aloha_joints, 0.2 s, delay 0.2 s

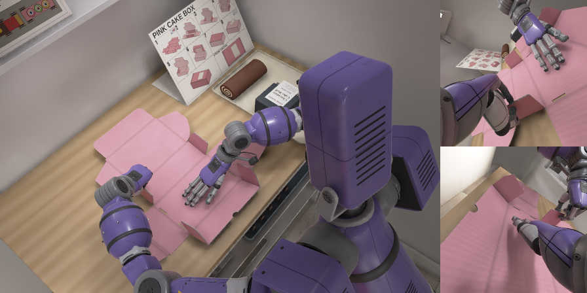R joints 79 39 -72 99 74 -58 -21, 474 -50 -2, 0 -7 -100, 28 96 -7, 30, tips 56 104 74, 27 144 97, 9 153 103, -18 145 97. L joints 85 32 -57 66 91 -59 -68, 636 117 59, 29 -6 -96, -14 98 -10, 0, tips 17 -37 106, 19 -52 108, 6 -44 63, -10 -42 56. Torso joints 449. Base. Camera 0 474 1178, 39 -45 -80, -78 -63 -2
[1.477, 0.558, -0.990, 1.155, 1.597, -1.035, -1.189, 0.00, 0.017, -0.037, 0.106, 0.019, -0.052, 0.108, 0.006, -0.044, 0.063, -0.010, -0.042, 0.056, 1.384, 0.674, -1.250, 1.732, 1.286, -1.013, -0.366, 0.31, 0.056, 0.104, 0.074, 0.027, 0.144, 0.097, 0.009, 0.153, 0.103, -0.018, 0.145, 0.097, 0.449, 0.000, 0.000, 0.000]

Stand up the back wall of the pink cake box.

[1.407, 0.723, -1.014, 1.482, 1.539, -0.919, -1.049, 0.00, 0.020, -0.052, 0.097, 0.023, -0.037, 0.098, 0.006, -0.046, 0.063, -0.010, -0.042, 0.056, 1.402, 0.650, -1.276, 1.707, 1.272, -1.069, -0.351, 0.15, 0.056, 0.104, 0.074, 0.027, 0.144, 0.097, 0.010, 0.131, 0.120, -0.018, 0.145, 0.097, 0.448, 0.000, 0.000, 0.000]
